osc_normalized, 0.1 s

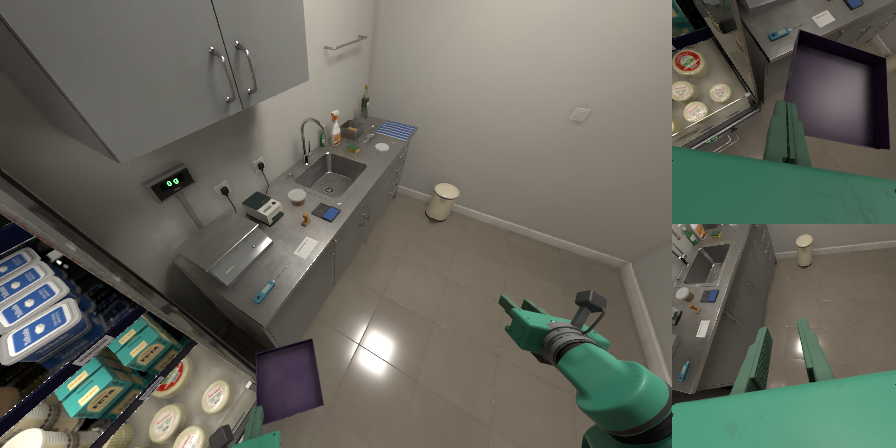R 377 -438 673, 70 -38 -60, -47 -88 0, 34. L 348 134 522, 72 0 -69, 0 -100 0, 0. Base. Camera 277 -20 1141, 65 -17 -74, -25 -97 0

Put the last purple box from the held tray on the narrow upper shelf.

[-0.002, 0.001, -0.001, 0.000, 0.000, 0.000, 0.35, 0.000, 0.000, 0.000, 0.000, 0.000, 0.000, 1.00, 0.147, -0.083, 0.000]
